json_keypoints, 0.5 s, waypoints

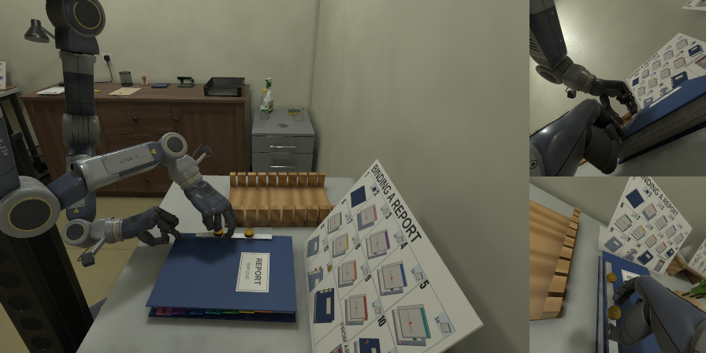R 428 -36 61, 2 -1 -100, 85 -53 3, 42, tips 15 18 124, 24 76 126, 7 75 125, -10 40 66, -21 39 60. L 324 -41 41, 81 9 -58, -57 -8 -82, 0, tips 21 -44 80, 17 -48 124, 6 -43 74, -10 -40 66, -22 -39 60. Base. Camera 519 -672 561, 4 88 -48, 100 -4 1
{"right": {"points": [424.9, -34.3, 181.3, 401.1, -19.6, 60.6, 454.1, -52.4, 62.2], "thumb": [14.5, 18.1, 124.0], "index": [23.7, 75.6, 125.6], "middle": [6.7, 75.4, 125.3], "ring": [-9.8, 40.4, 65.8], "little": [-21.0, 39.3, 59.7]}, "left": {"points": [226.4, -51.9, 110.3, 318.3, -42.0, 33.1, 329.7, -40.5, 49.4], "thumb": [21.4, -43.8, 80.3], "index": [17.2, -47.9, 124.4], "middle": [6.4, -43.3, 74.4], "ring": [-10.1, -39.8, 66.4], "little": [-22.3, -38.7, 59.8]}, "base": [0.0, 0.0, 0.000]}

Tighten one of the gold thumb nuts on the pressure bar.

{"right": {"points": [417.3, -39.8, 181.1, 396.7, -45.0, 58.9, 457.0, -28.7, 64.2], "thumb": [14.8, 17.6, 123.9], "index": [23.8, 76.0, 125.5], "middle": [6.7, 75.5, 125.3], "ring": [-9.9, 40.4, 65.7], "little": [-20.7, 39.4, 59.7]}, "left": {"points": [228.1, -50.3, 104.3, 318.8, -39.7, 25.7, 330.4, -38.2, 41.9], "thumb": [21.4, -43.9, 80.0], "index": [21.2, -29.9, 116.4], "middle": [6.4, -43.3, 74.3], "ring": [-10.1, -39.8, 66.3], "little": [-22.2, -38.8, 59.7]}, "base": [0.0, -0.1, 0.000]}
